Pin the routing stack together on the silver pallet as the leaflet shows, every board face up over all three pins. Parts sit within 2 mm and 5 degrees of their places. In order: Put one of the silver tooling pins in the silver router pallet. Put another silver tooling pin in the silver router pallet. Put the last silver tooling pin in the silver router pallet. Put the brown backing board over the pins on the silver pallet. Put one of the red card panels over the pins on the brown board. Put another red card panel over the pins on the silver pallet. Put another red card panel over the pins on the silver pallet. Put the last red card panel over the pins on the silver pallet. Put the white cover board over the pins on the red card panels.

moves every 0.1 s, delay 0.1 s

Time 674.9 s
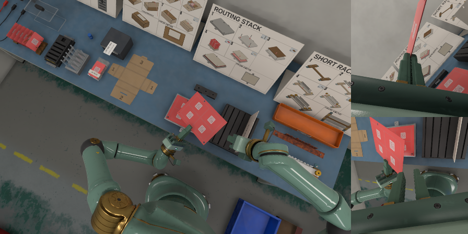C579 R549708270478591534592531475017e616666204 L515739289566467567546589498001e414727261

R494528502507509485500 L495516507496490514500e500500501
R494528501507509485500 L495516506496490515500
R495528501507509485500 L495516506496490515500
R495528500506509485500 L495515506496490515500
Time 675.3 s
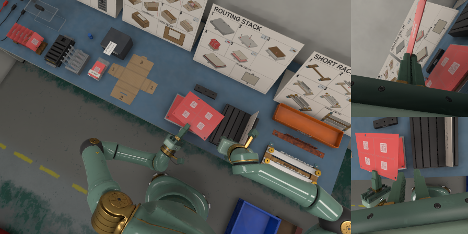C579 R547721271503590544593514465017e608664211 L513746293560485578527596498001e414727261

R495528500506508486500 L495516506496489515500
R495527500505507489500 L495516506496490514500
R497526500503505493500 L495516506496491513500
R499521499 L496517504497492511500
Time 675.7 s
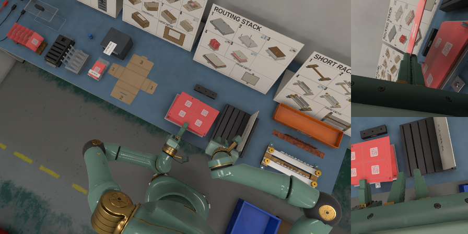C579 R546732271522585548590502456017e598665219 L511753295550501587506600495001e416730260

R500513499501501498500 L497518503498494508500
R500506499 L498517501499496505500
R499502499500500500500 L499514500
L499509500
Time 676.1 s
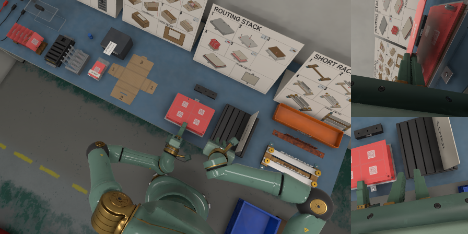C579 R545736271524584549589500455017e597667220 L510761296544507590498600493001e419733258

hold
R500500500 L500500499
hold
hold
L500500499501500500500
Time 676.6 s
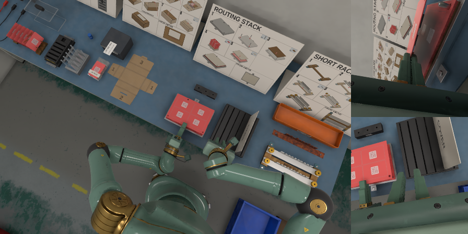C579 R546736271524584549590501455017e597668220 L510762296544507590498600493001e419733258

L499502499502501500500
L499504498502501499500
L499505498502501499500
L500505499
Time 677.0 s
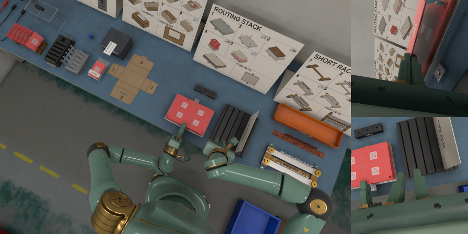C579 R545736271524584549590501455017e597668220 L510763296545505589499600495001e419734258

L500504500
L500504500
L500504499
L500504499
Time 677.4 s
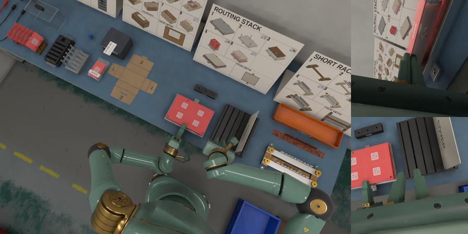C579 R545736271524584549590501455017e597668220 L510765296545504589499600496001e420734257

L500504500
L500503501
L500502500
L500500500
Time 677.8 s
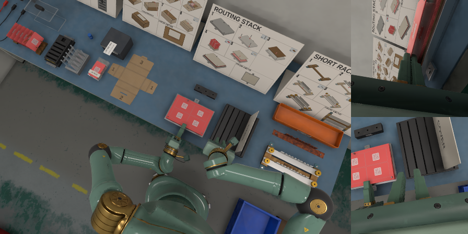C579 R546736271524584549590501455017e597668220 L510767296545504589499600496001e420735257

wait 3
L500498500
L500497500500499500514
L500498500500499500507
L500499499
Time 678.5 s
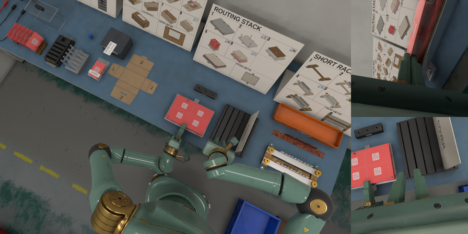C579 R546736271524584549590501455017e597668220 L510766296544504590499600496012e420735257

hold
hold
L499499497
L497499494
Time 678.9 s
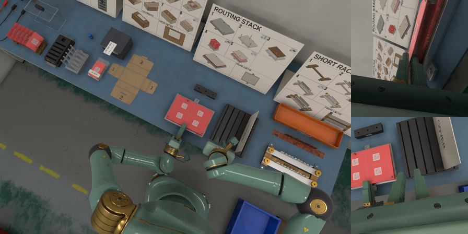C579 R546736271524584549590501455017e597668220 L510766296544505590499600495006e420735257

L495498490
L494498487
L494498487
L495497490
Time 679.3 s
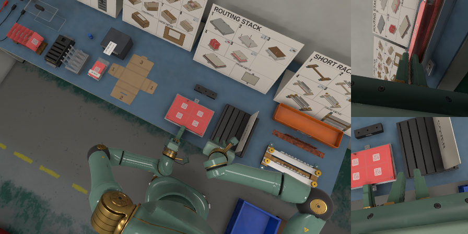C579 R546736271524584549590501455017e597668220 L508766292544505590499600495006e418735255

L497498495
hold
L500500499
hold
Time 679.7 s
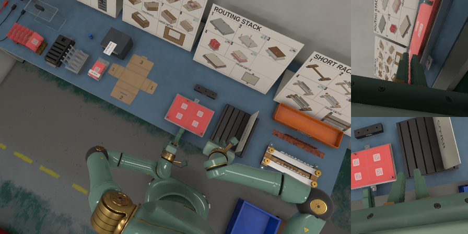C579 R546736271524584549590501455017e597668220 L507766290544504590499600496006e417735254

R501499499
R507499496
R515499492
R527500487499500500500
R537500482498500501500
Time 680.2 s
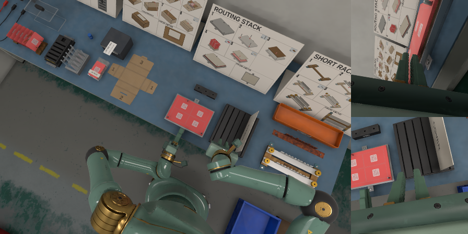C579 R552736268524584548590501456017e603667216 L507766290544504590499600495006e417735254

R541501481
R539501482499500500500
R528502487
R517501493499500500500
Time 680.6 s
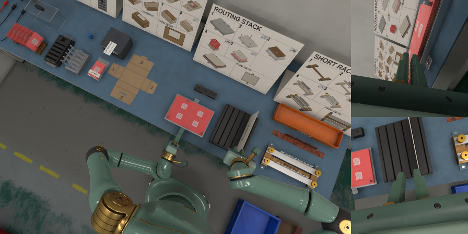C579 R567736261523585547590501456017e616668204 L507765290544504590499600496006e417735254

R507501497
R503500499
hold
hold
R500503502
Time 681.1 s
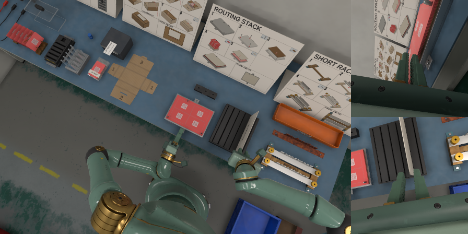C579 R569737260522586547590501456017e618668202 L507766290544504590499600496006e417735254

R502507504
R503513507
R505517509
R505519509
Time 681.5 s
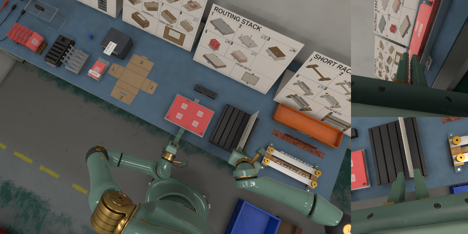C579 R570741263522586547590501456017e617672203 L507766290544505590499600495006e417735254

R505516508
R503511505
R501506503
R500502501
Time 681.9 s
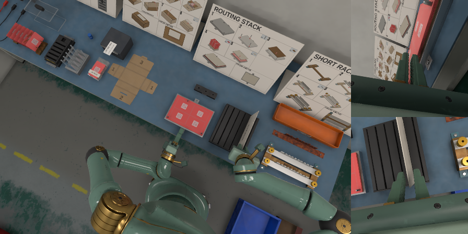C579 R572747266522586546590501456017e617677204 L507766290544505590499600495006e417735254

hold
hold
R500500500500500500483
hold
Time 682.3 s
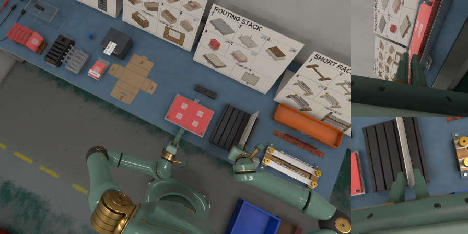C579 R572747266522586547590501456003e617677204 L507766290544504590499600496006e417735254

hold
hold
R500498500
R500495500
R499486500
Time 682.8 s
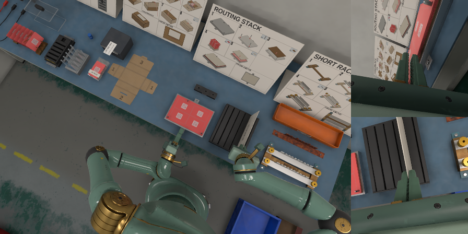C579 R572747266523586546590500456001e617676204 L507766290544505590499600495006e417735254

R499476500
R500465500 L500498499501501499500
R500455500 L500496499501502497500
R500450500 L501492498501504494522
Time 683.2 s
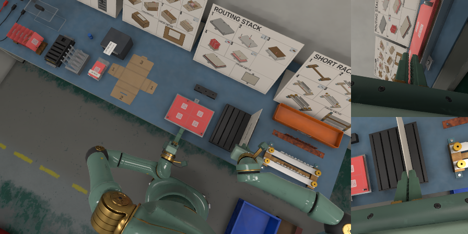C579 R572733266522586546590501456001e618667202 L507765290545503589501600496006e417735254

R500448501 L503487496502507490500
R498451501499499501500 L504484495503509488500
R495458502499498503500 L504482494504510486500
R490469503498496506500 L504480494504510485500
